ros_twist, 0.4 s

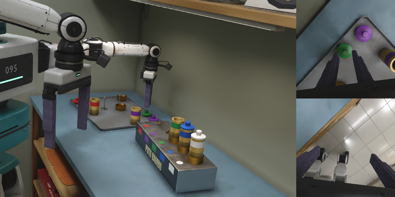R 424 -121 260, 0 0 -100, 0 -100 0, 128. L 283 784 69, 0 -1 -100, 23 -97 1, 33. Base. Camera 911 -870 637, -34 89 -29, 92 38 9

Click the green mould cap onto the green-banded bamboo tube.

right_twist: {linear: {x: 0.000, y: 0.000, z: 0.000}, angular: {x: 0.00, y: 0.00, z: 0.00}}
right_gripper: {position: 0.128}
left_twist: {linear: {x: -0.002, y: 0.004, z: -0.006}, angular: {x: 0.00, y: 0.00, z: 0.00}}
left_gripper: {position: 0.033}
cmd_vel: {linear: {x: 0.000, y: 0.000}, angular: {z: 0.000}}
